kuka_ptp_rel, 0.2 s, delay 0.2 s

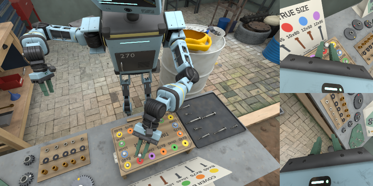R joints 100 110 -73 129 89 -71 120, 344 -498 267, 43 0 -90, 89 -16 42, 33. L joints 89 7 -62 65 -135 59 22, 705 -29 214, 62 -37 -69, -52 -86 0, 19. Torso joints 464. Base. Camera 886 -35 838, -64 5 -77, 10 99 -2

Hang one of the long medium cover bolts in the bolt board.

L: PTP_REL {A1 -1.14, A2 0.04, A3 -0.42, A4 -0.34, A5 -0.71, A6 -1.26, A7 0.06}
L: GRIP(0.0)
